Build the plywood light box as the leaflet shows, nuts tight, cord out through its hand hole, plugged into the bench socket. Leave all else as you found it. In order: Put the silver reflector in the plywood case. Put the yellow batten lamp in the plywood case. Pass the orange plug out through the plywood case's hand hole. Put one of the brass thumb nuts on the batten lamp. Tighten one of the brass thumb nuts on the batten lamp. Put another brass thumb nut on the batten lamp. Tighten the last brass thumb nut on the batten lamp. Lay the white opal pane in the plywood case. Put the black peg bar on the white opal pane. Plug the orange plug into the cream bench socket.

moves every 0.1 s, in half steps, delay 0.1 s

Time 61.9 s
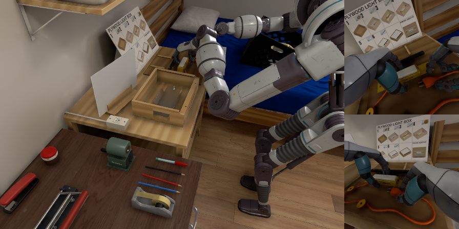C542 R541686594477576440404493528014t522534653i523582655m509554593e691633623 L525683574505598517597500474056t521480653i530404654m506403654e563665447

R501506498 L500518500
Rt498500500
hold
hold
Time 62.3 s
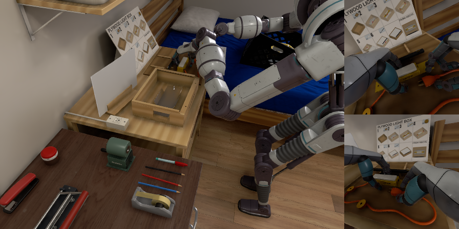C542 R541686594477576440404493528014t523534653i523582655m509554593e691633623 L525686574505598517597500474056t521480653i530404654m506404655e564665447

Rt498503500i500497500 Lt500497500i500503500m500501500
Rt499505500i501495500 Lt500495500i500505500
Li500499500m500501500
Rt499505500i501495500 Lt500496500i500499500m499500500
Rt498505500i500495500 Lt500497500m499500500
Rt498505500 Lt500497500m500500499
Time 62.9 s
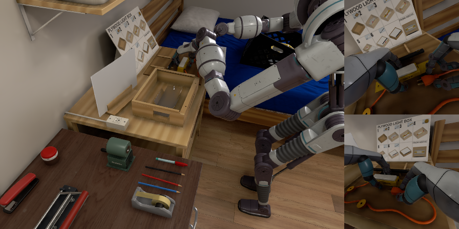C542 R541686594477576440404493528007t523538654i524577655m509554593e691633623 L525686574505598517597500474050t522475653i530404654m506404655e564665447

Rt498501499i500495500 Lt500497500m501500500
Rt498507498i501494499m500500499 Lt500497500
Rt500518494i503484494m500500496 Lt500497500
Rt501528490i505475489 Lt500497500
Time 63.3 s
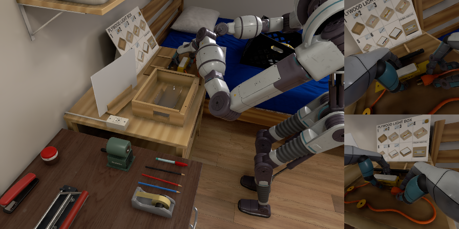C542 R541687594477576440404493528004t523539654i524573655m509554593e691633623 L525686574505598517597500474047t522471653i530404654m506404654e564665447

Rt501530489i505474488m500500496
Rt501530489i504474489m500500496 Lt499497500
Rm500500496
Rt502529489i498474488m500500496 Lt500497500
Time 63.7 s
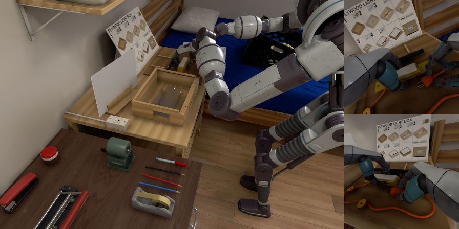C542 R541687594477576440404493528001t523541653i531572655m509554587e691633623 L525685574505598517597500474044t522468653i530404654m506404655e564665447

Rt503529489m500500496 Lt500497500
hold
Rt507526490i494473487m500500496 Lt500498500
L499502502t500498500
